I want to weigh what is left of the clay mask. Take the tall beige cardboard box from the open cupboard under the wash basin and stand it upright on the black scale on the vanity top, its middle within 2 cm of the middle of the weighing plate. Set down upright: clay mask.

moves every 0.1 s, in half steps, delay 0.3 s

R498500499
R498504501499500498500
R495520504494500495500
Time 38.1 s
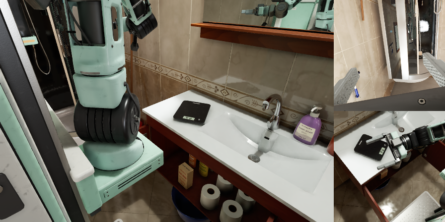C530 R456521474456507590411511456110e471464355

R492548507488498487500
R490584509478496477500
R490618509470494470500
R490646503463492461500
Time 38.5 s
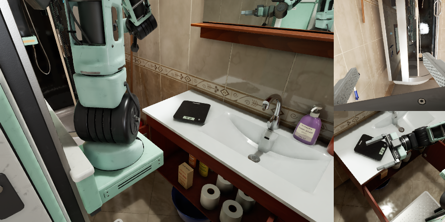C530 R456524474456510589411512455110e471464356

R493670492458488452500
R502686479455484443500
R512696465451480436500
R526692450451474429500e483536593
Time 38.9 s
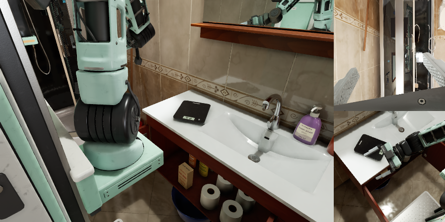C530 R454551475458540581418522447110e472466366

R542686439452468425500
R553666435456464424500
R564648434458460423500
R567622440462458424500
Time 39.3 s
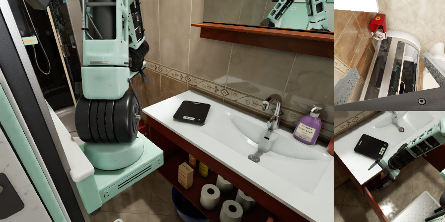C530 R458591467476580555443534425110e470472385

R570602449467456426500e470566578
R567580460471456432500e467566571
R559560474475458441500e471564561
R547544483480460448500e470558551
